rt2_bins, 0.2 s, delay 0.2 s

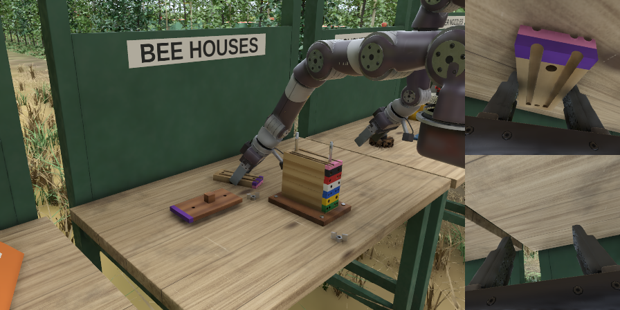R 507 -189 113, 64 1 -77, -1 100 0, 76. L 673 219 18, 49 26 -83, -48 88 0, 57. Base. Camera -268 900 514, 77 -54 -34, -57 -82 0

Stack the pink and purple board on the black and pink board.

0 128 128 128 128 128 128 48 125 127 148 128 128 135 127 128 128 128
